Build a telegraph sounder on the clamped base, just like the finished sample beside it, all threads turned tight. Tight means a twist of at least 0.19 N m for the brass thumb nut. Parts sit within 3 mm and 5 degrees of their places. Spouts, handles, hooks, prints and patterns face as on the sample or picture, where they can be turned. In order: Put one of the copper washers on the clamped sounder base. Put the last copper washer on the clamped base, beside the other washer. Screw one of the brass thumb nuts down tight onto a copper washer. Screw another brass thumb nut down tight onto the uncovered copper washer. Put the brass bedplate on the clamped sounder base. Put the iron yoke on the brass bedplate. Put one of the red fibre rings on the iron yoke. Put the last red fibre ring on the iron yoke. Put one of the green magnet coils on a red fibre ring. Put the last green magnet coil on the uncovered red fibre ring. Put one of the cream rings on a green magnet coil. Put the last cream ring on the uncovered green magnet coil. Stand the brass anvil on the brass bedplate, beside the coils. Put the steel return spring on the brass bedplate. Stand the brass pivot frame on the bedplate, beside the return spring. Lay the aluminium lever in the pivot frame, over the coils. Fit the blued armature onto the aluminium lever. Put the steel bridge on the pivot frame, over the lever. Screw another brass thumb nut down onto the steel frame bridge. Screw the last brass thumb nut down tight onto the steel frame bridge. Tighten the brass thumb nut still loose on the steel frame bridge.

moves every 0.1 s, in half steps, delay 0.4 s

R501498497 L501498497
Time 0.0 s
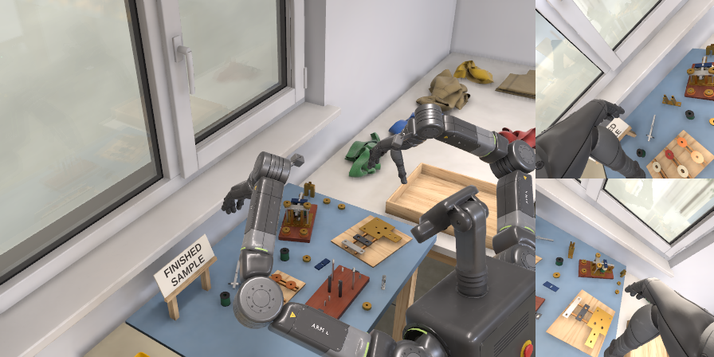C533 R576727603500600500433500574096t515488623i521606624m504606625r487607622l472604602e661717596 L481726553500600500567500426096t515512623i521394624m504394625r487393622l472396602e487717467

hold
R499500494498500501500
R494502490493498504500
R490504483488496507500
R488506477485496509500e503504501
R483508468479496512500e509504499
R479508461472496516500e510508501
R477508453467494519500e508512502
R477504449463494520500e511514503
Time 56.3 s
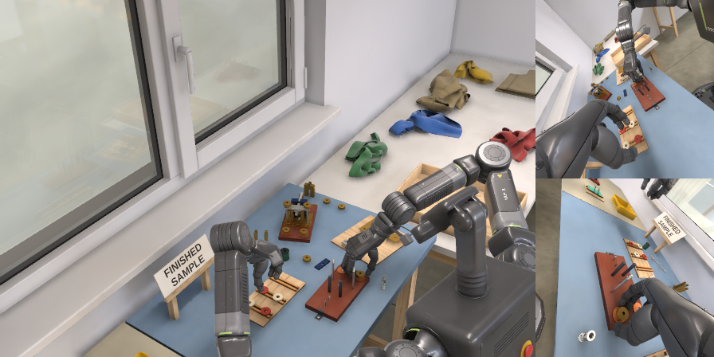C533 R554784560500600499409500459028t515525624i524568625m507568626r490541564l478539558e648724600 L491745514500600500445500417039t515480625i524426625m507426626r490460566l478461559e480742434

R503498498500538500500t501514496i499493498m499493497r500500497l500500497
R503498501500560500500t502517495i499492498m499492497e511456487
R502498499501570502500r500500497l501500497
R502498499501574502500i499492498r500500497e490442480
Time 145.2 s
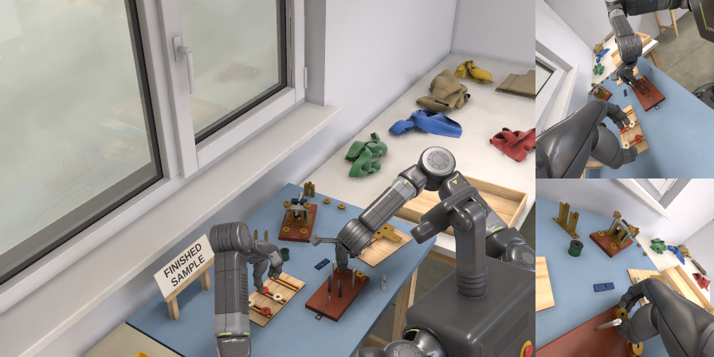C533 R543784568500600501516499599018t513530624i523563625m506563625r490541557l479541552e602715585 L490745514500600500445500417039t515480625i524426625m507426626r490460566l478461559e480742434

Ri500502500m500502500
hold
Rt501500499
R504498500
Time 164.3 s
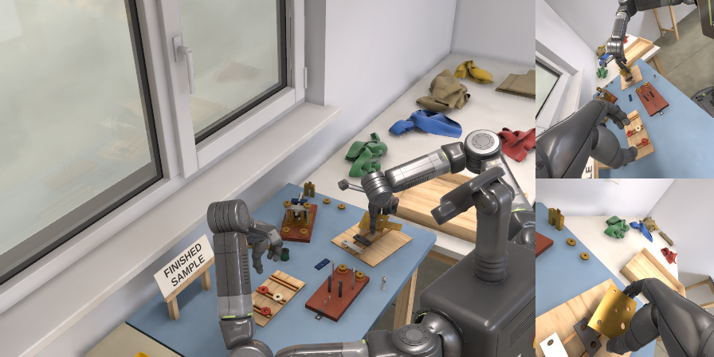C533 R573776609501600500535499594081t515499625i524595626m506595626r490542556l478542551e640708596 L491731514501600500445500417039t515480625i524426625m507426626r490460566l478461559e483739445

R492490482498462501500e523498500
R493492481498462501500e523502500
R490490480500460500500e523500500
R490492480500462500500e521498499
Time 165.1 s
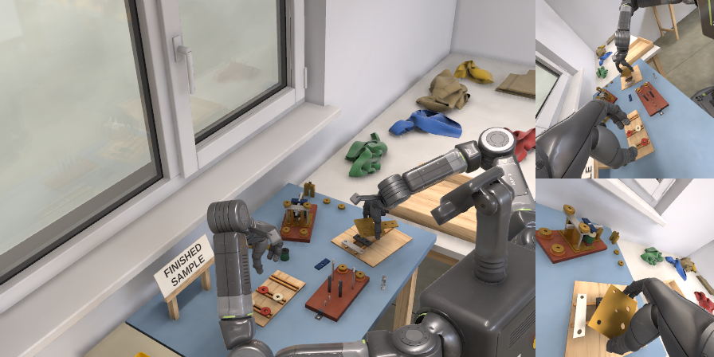C533 R568773601500600500479500598081t515499625i524595626m506595626r490542556l478542551e649707596 L491731514501600500445500417039t515480625i524426625m507426626r490460566l478461559e483739445

R490492480498462501500
R490490480500462500500
R490490480500462500500e518500499
R490490480501462502500e518502499
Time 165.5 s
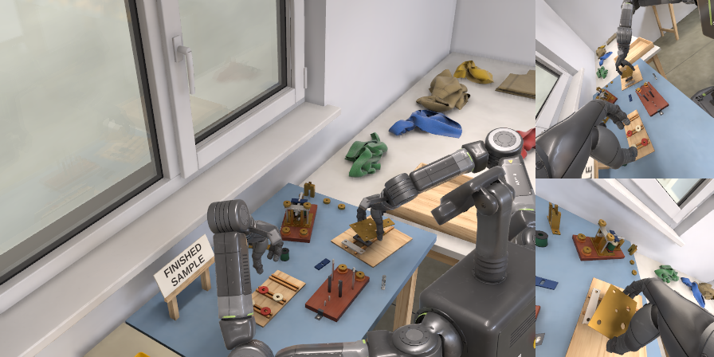C533 R566772597500600500451500587081t515499625i524595626m506595626r490542556l478542551e654708596 L491731514501600500445500417039t515480625i524426625m507426626r490460566l478461559e483739445

R492490482499460503500e520502498
R493492481498460501500
R492490482500462500500
R490490480500462500500t499514501r500501500
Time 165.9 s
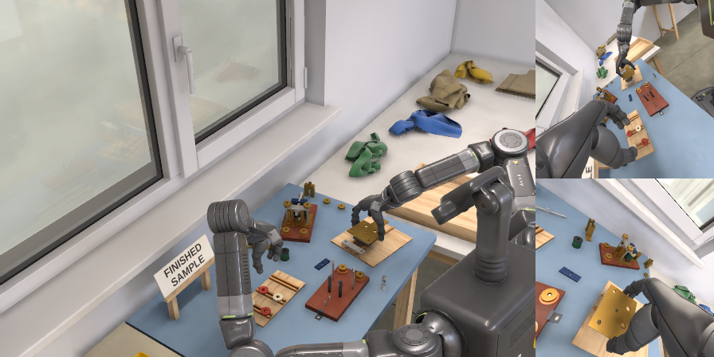C533 R564771593500600501429499571081t515499625i524595626m506595626r490542556l478542551e657709596 L491731514501600500445500417039t515480625i524426625m507426626r490460566l478461559e483739445

R490490480500460500500
R490492480500460500500
R490492480500462500500
R490492480498462501500
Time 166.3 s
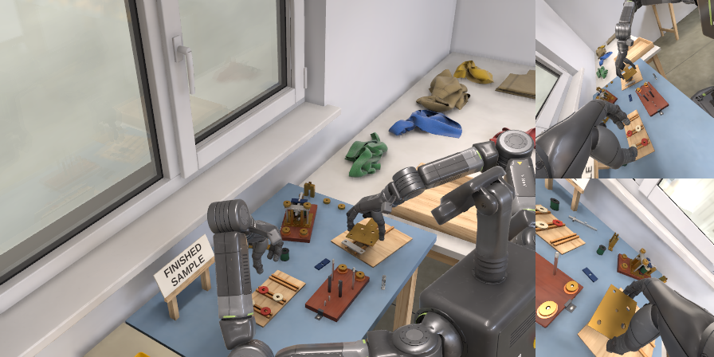C533 R562770589500600500412500548081t515499625i524595626m506595626r490542556l478542551e660710596 L491731514501600500445500417039t515480625i524426625m507426626r490460566l478461559e483739445

R490490480498462501500e496498500
R490490480500460500500
R490490480501460502500
R490492480501460502500
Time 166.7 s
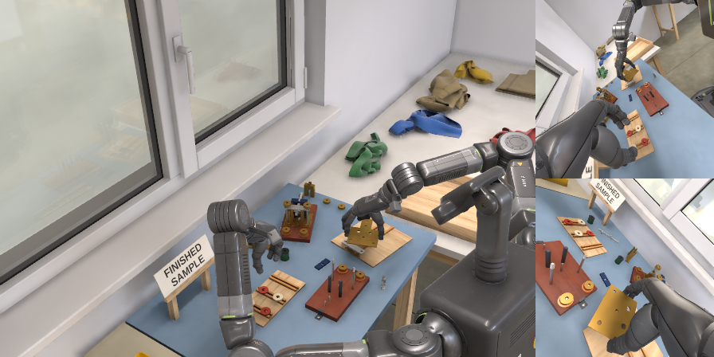C533 R559768585500600500402500521081t515499625i524595626m506595626r490543556l478542551e660711596 L491731514501600500445500417039t515480625i524426625m507426626r490460566l478461559e483739445

R492492482500462500500
R492490479500462500500
R492490479500460500500
R490492480500460500500
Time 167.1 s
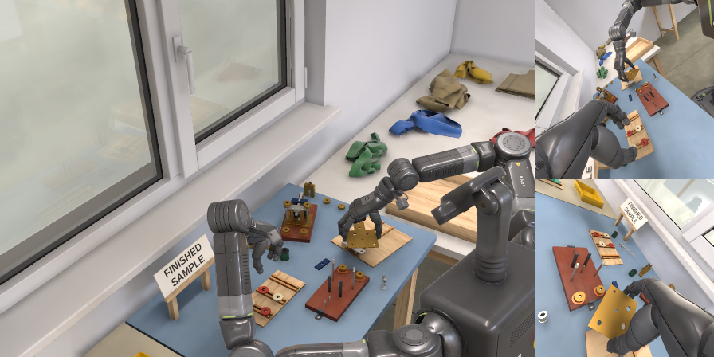C533 R557767581499600500400499493081t515499625i524595626m506595626r490543556l478542551e658712597 L491731514501600500445500417039t515480625i524426625m507426626r490460566l478461559e483739445

R490492480500460500500
R490492480500460500500
R492490482500462500500e469506502
R490490480500462500500t501514501i499493501e463502501
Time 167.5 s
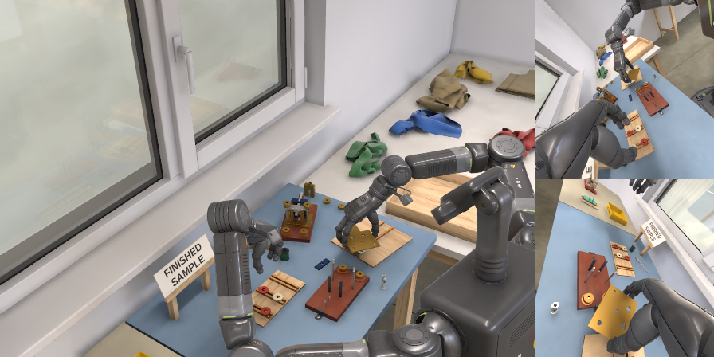C533 R555766577500600500406499465081t514499625i524595626m506595626r490543556l478542551e654715598 L491731514501600500445500417039t515480625i524426625m507426626r490460566l478461559e483739445

R490490480500460500500
R490492480500460500500
R490490480500462500500
R492492482500462500500
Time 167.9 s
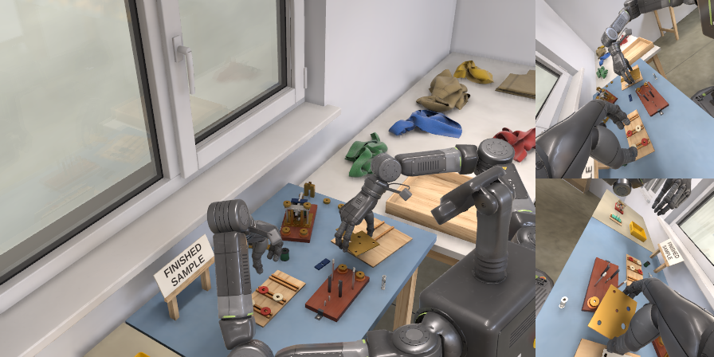C533 R552764573500600499420500440081t515499625i523595626m506595626r490543556l478542551e647717598 L491731514501600500445500417039t515480625i524426625m507426626r490460566l478461559e483739445

R492492482500460500500
R490492480500460500500e456502493
R492490479500462500500e455498492
R490490480500462500500e454500490
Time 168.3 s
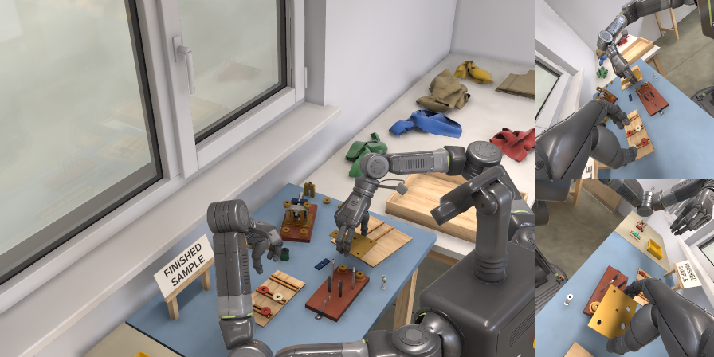C533 R550763569500600499440500420081t515499625i523595626m506595626r490543556l478542551e638719598 L491731514501600500445500417039t515480625i524426625m507426626r490460566l478461559e483739445

R492492482500462500500e452504489
R490492480500462500500e448502487
R492492479500460500500e451500485
R493490481500460500500
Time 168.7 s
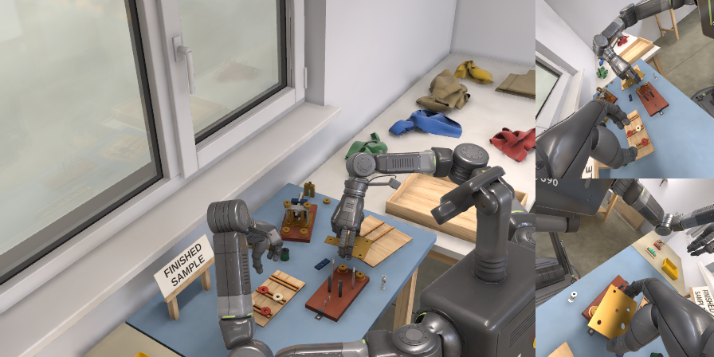C533 R548762565500600499465500406081t515499625i523595626m506595626r490543556l478542551e629720597 L491731514501600500445500417039t515480625i524426625m507426626r490460566l478461559e483739445

R492490482500462500500
R490492480500462500500
R490490480500462500500
R492492482500462500500
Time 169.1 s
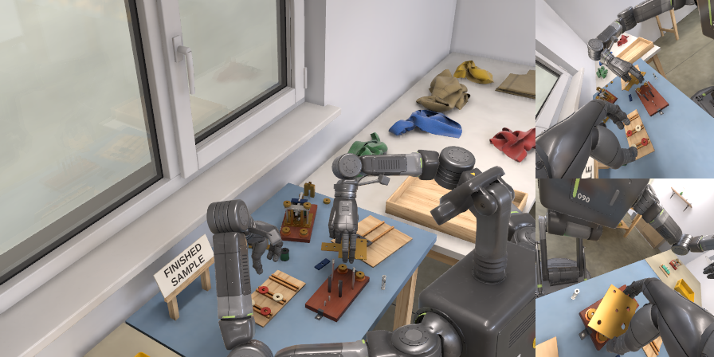C533 R545761561500600499497499400081t515499625i523595626m506595626r490543556l478542551e619720594 L490731514501600500445500417039t515480625i524426625m507426626r490460566l478461559e483739445

R493492481500462500500e454494474
R493492481500460500500e455490471
R493490481500460500500
R492490482500462500500
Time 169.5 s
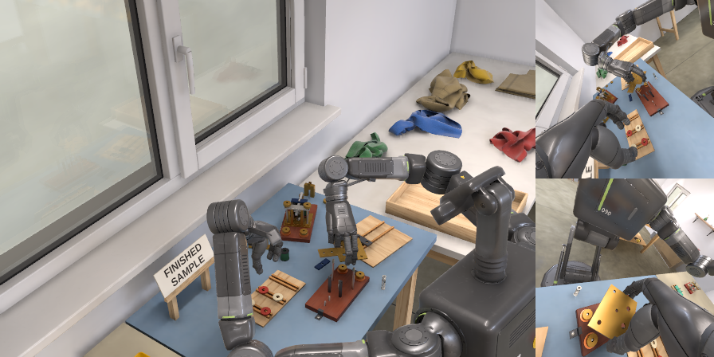C533 R543760558501600499521499402081t515499625i523595626m506595626r490543556l478542551e609721589 L490731514501600500445500417039t515480625i524426625m507426626r490460566l478461559e483739445

R492490482501462502500
R492492482501462502500
R493496481500462500500
R492502479502460499500e464488463
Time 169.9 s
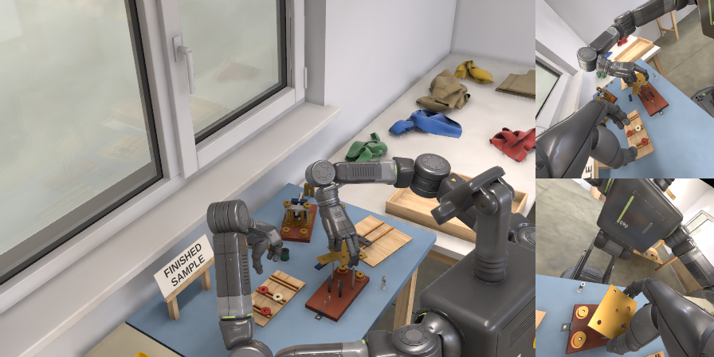C533 R541758554501600499548499412081t515499625i523595626m506595626r490543556l478542551e600719583 L490731514501600500445500417039t515480625i524426625m507426626r490460566l478461559e483739445

R493506481502464499500e470478465
R497502490500478500500e481480476
hold
hold
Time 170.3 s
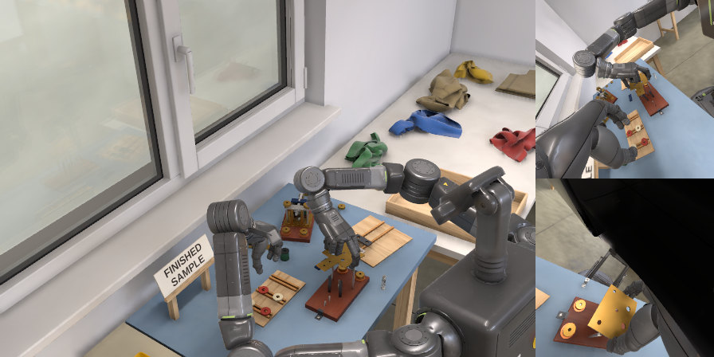C533 R538759549501600500573499432081t515499625i523595626m506595626r490543556l478542551e592719577 L490731514501600500445500417039t515480625i524426625m507426626r490460566l478461559e483739445

R504498500
R503500498500500500500
R501516495500492500500
R498530492500486500500
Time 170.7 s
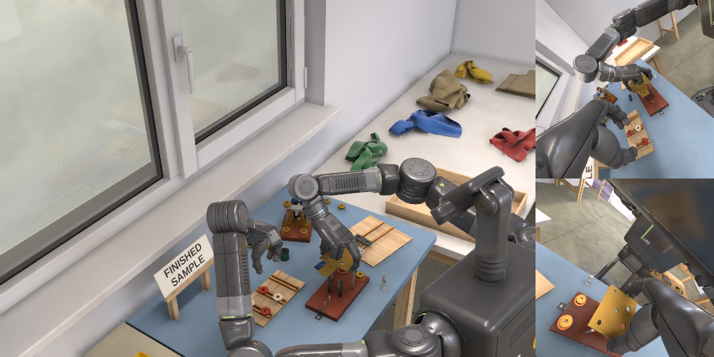C533 R537759548501600500577499437081t515499625i523595626m506595626r490543556l478542551e590716574 L490731514501600500445500417039t515480625i524426625m507426626r490460566l478461559e483739445

R499532494500488500500
R502524499
R504512500501500502500
hold
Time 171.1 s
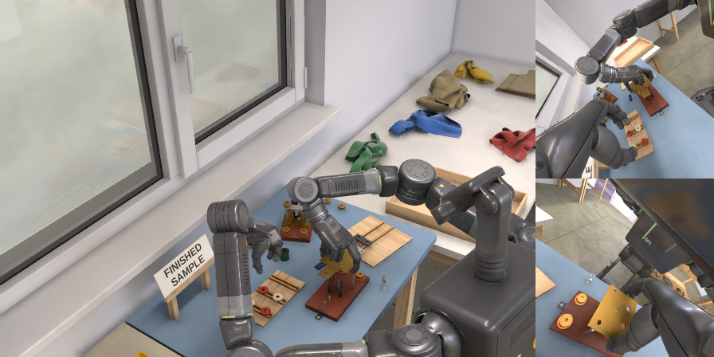C533 R537763547501600500581499441081t515499625i523595626m506595626r490543556l478542551e589718573 L490731514501600500445500417039t515480625i524426625m507426626r490460566l478461559e483739445

hold
hold
hold
hold
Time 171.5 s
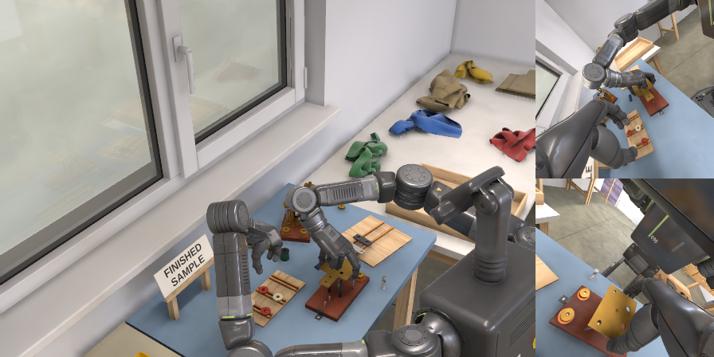C533 R537766547501600500582500442081t515499625i523595626m506595626r490543556l478542551e588720573 L490731514501600500445500417039t515480625i524426625m507426626r490460566l478461559e483739445

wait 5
R502502499
R501508497500498500500
R502514499
R502520499
R503530501e495512499
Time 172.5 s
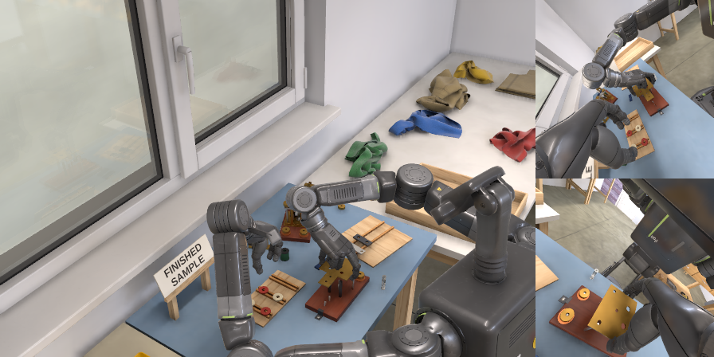C533 R537767547501600500582500442081t515499625i523595626m506595626r490543556l478542551e588720573 L490731514501600500445500417039t515480625i524426625m507426626r490460566l478461559e483739445

R503540501500500500500t499514501i500493501e495516499
R504544500e496522500
R503544498e498528501
R503540501e497524499
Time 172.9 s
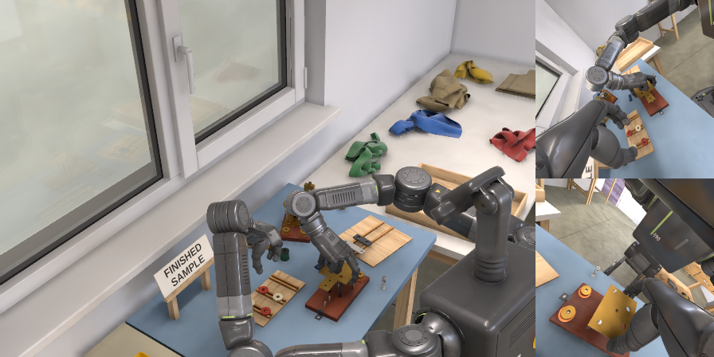C533 R537773547501600500582499443081t515499625i523595626m506595626r490543556l478542551e588723573 L490731514501600500445500417039t515480625i524426625m507426626r490460566l478461559e483739445

R503534501e496518498
R503524498
R503514498
hold
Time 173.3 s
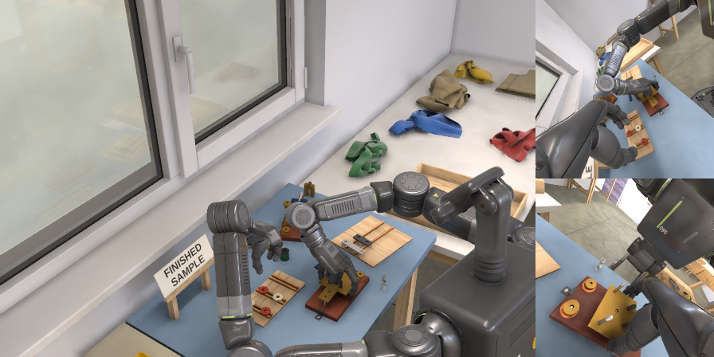C533 R537782547501600500582499443081t514499625i523595626m506595626r490543556l478542551e588728574 L490731514501600500445500417039t515480625i524426625m507426626r490460566l478461559e483739445

R503500501
hold
Rt501514501
R503502501t501510501i500495501m500494500
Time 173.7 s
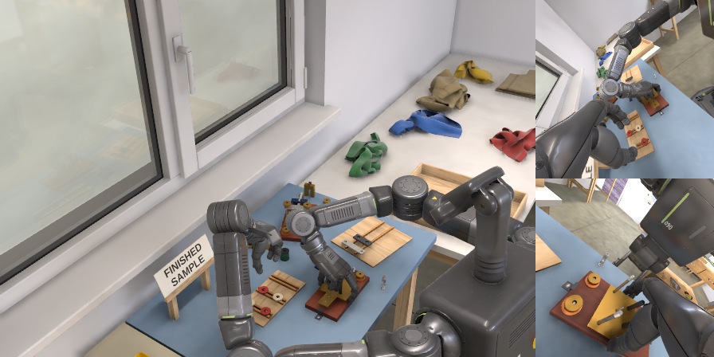C533 R537785547501600500582499443081t514499625i523595626m506595625r490543556l478542551e587729573 L490731514501600500445500417039t515480625i524426625m507426626r490460566l478461559e483739445

Rt500503500i500498500m500498500
Rt500499500i500501500m500501500
Rt500499500
Rt500499500i500502500m500502500
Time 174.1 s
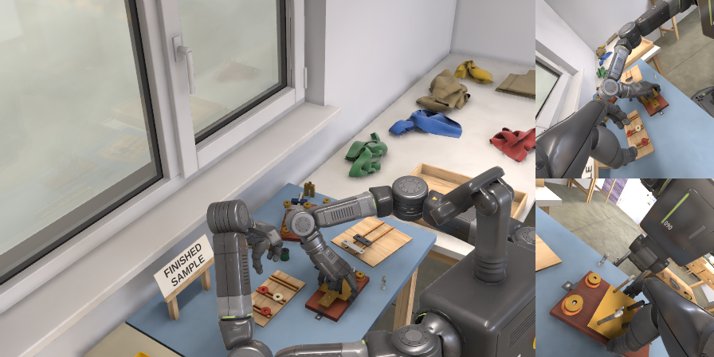C533 R537785547501600500582499443082t515499625i524595626m506595625r490543556l478542551e587730573 L490731514501600500445500417039t515480625i524426625m507426626r490460566l478461559e483739445

Rt500498500i500503500m500503500
Rt500497500m500505501
Rt500497500m500506501
Rm500506501
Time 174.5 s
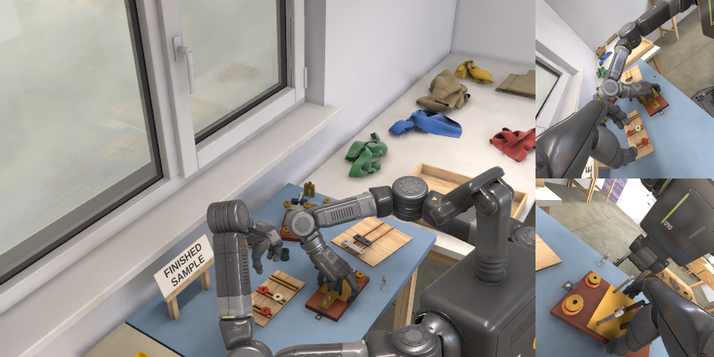C533 R537785547501600500582499443084t515497625i524597626m506595625r490543556l478542551e587730573 L490731514501600500445500417039t515480625i524426625m507426626r490460566l478461559e483739445

Rm500501500
Rt500501500
Ri500499500
Rm500499500
Ri500499501
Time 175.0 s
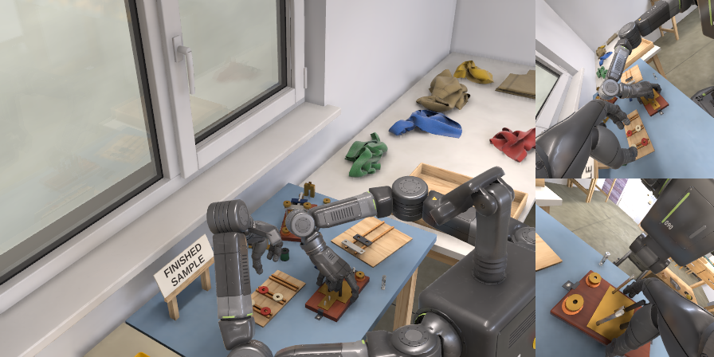C533 R537786547501600500582499443092t514493624i524600626m506601626r490543556l478542551e587730573 L490731514501600500445500417039t515480625i524426625m507426626r490460566l478461559e483739445

hold
R502496499t501503501i500498500m500498500r500497510l501497508
R502490499t501509500i500493499m500493499
R503478498t500510500i500491499m500489500
R504460500t500501500i500502500m500499500
R503442501t500507500i500498500m500495500r500501499l500501499
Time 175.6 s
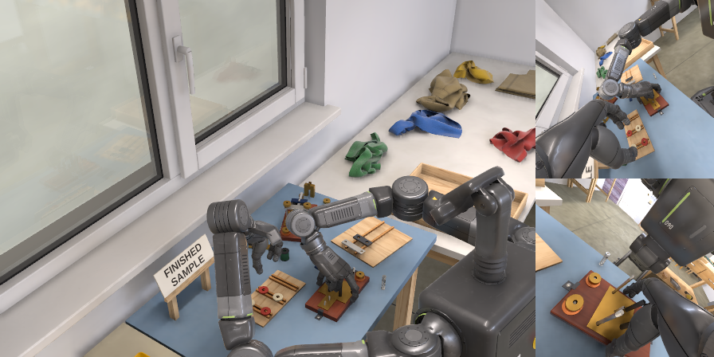C533 R537785547501600500582499443091t515494624i524599626m506600626r490541559l479540553e587730573 L490731514501600500445500417039t515480625i524426625m507426626r490460566l478461559e483739445

R504420502500502500500t500500499i500500499m501500500r500501500l500500501e502458496
R505408504500508500500t500504500i500498500m500497500l500501500e505450497
R509422511500520500500t500499500i500501500m500498500r500500501l500500501e513458506
R513452518500532500500t500502500i500499500m500499500
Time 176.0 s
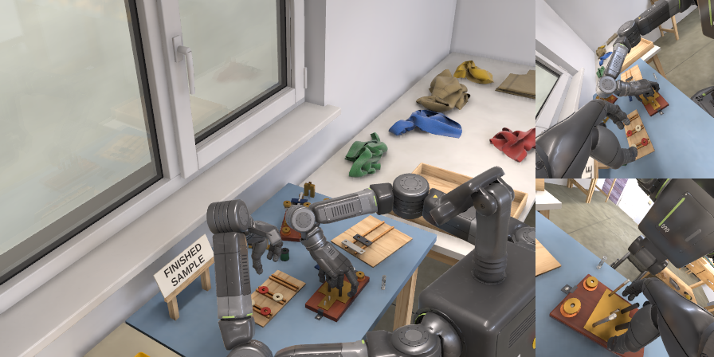C533 R537778547501600500582499443077t515502625i524594626m506593625r490540566l479539559e588726574 L490731514501600500445500417039t515480625i524426625m507426626r490460566l478461559e483739445

R513476522500538500500t500507500i500496500m500497500r500500499l500500499
R512488523500538500500t500499500i500497500m500499500r500499500l501500500
R513494522500540500500t500498500
R512498521500540500500m500501500r500500501l500500501e538496529
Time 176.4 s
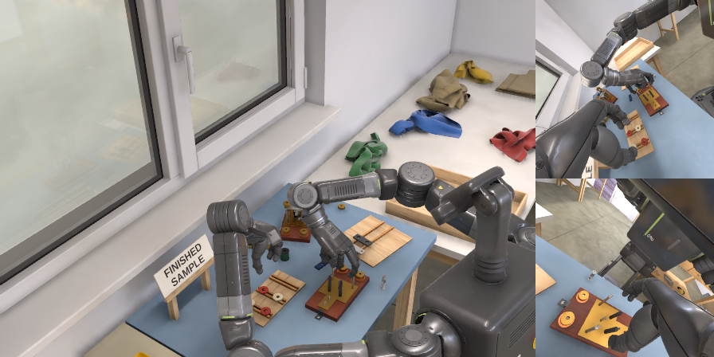C533 R538763549501600500574499432071t515505625i523592626m506590625r490540566l479539560e591718576 L490731514501600500445501417039t515480625i524426625m507426626r490460566l478461559e483739445

R513500522498540501500
R513500522498538501500t500499500
R515502521500538500500
R515502521500538500500
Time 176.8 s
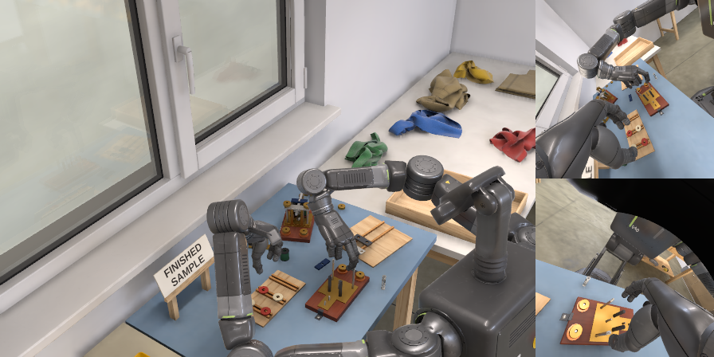C533 R540762554501600500549499413069t515505625i523589626m506589625r490540566l479539560e598718582 L490731514501600500445500417039t515480625i524426625m507426626r490460566l478461559e483739445

R513502522500540500500
R513502522501540502500e544496523
R512502521501538502500e544494520
R513502522498538501500e546496519
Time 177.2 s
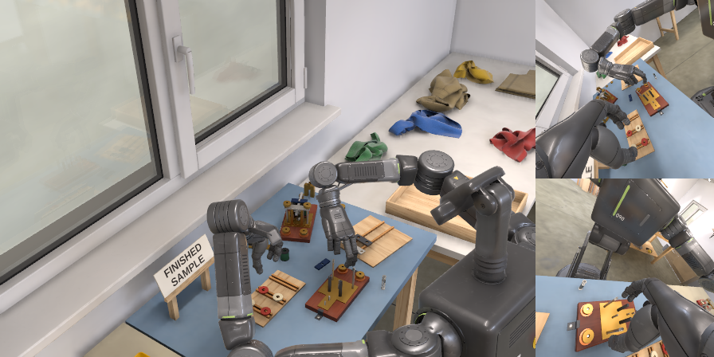C533 R542763559501600499526499403070t515504625i523589626m506589625r490540566l478539560e607718588 L490731514501600500445500417039t515480625i524426625m507426626r490460566l478461559e483739445

R513502522498538501500
R513502522500538500500
R513502522500540500500
R513502522500540500500
